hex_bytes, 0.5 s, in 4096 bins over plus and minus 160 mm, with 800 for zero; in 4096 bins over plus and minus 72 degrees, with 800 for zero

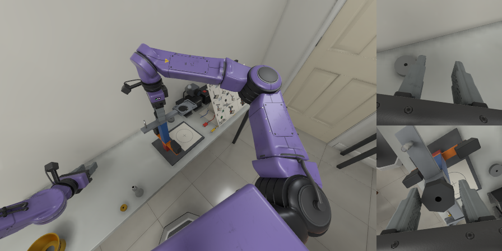R -123 365 390, 0 100 1, -43 -1 90, 57. L -447 545 230, -19 57 80, 97 0 23, 41. Base. Camera 664, 0 75 66, 100 0 0

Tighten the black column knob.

8067FA8067FC806379637800800800800800800919800800800
